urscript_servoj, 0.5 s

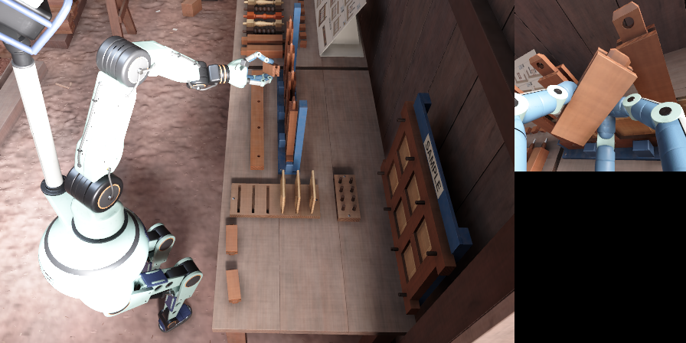R joints -16 17 112 52 -51 117, 634 25 258, 91 -37 -20, -35 -39 -85, 24, tips 0 -32 146, 7 12 142, -8 12 142. Torso joints 164. Base. Camera -136 -850 1289, 37 46 -81, 77 -63 0
servoj([-0.2747, 0.2900, 1.9524, 0.9078, -0.8865, 2.0337])
rq_move(212)
set_thumb([0.000, -0.032, 0.146])
set_index([0.007, 0.012, 0.142])
set_middle([-0.008, 0.012, 0.142])
set_torso([0.164])
set_base([0.000, 0.000, 0.0000])

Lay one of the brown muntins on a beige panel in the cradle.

servoj([-0.3437, 0.4087, 1.7874, 1.0462, -1.1349, 2.2334])
rq_move(239)
set_thumb([0.000, 0.004, 0.126])
set_index([0.007, -0.015, 0.132])
set_middle([-0.006, -0.015, 0.132])
